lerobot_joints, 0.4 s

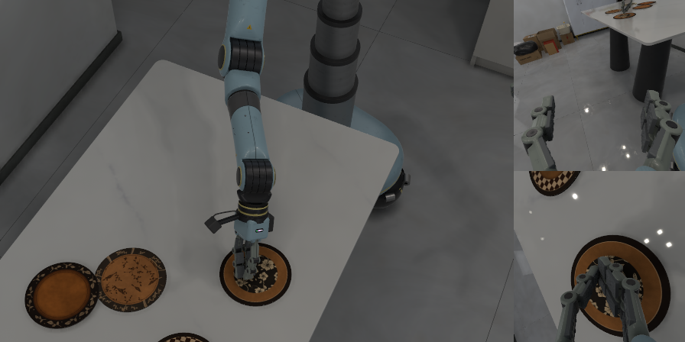R joints 37 20 55 6 -60 -108, 658 -489 30, 48 -25 -84, -87 -22 -44, 0. L joints -1 41 76 -61 67 -111, 445 344 65, 46 -84 -30, -89 -42 -20, 104. Torso joints 440. Camera 1441 -750 1521, -56 20 -80, 33 94 1
{"right_j1.pos": 36.8, "right_j2.pos": 20.2, "right_j3.pos": 55.2, "right_j4.pos": 6.3, "right_j5.pos": -59.7, "right_j6.pos": -107.7, "right_grip.pos": 0, "left_j1.pos": -1.4, "left_j2.pos": 41.1, "left_j3.pos": 76.3, "left_j4.pos": -60.7, "left_j5.pos": 67.4, "left_j6.pos": -110.5, "left_grip.pos": 100, "t1.pos": 439.6}

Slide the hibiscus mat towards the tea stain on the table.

{"right_j1.pos": 37.2, "right_j2.pos": 19.6, "right_j3.pos": 50.8, "right_j4.pos": 6.5, "right_j5.pos": -55.4, "right_j6.pos": -108.5, "right_grip.pos": 0, "left_j1.pos": -1.3, "left_j2.pos": 40.9, "left_j3.pos": 76.2, "left_j4.pos": -61.0, "left_j5.pos": 67.4, "left_j6.pos": -110.3, "left_grip.pos": 100, "t1.pos": 439.5}
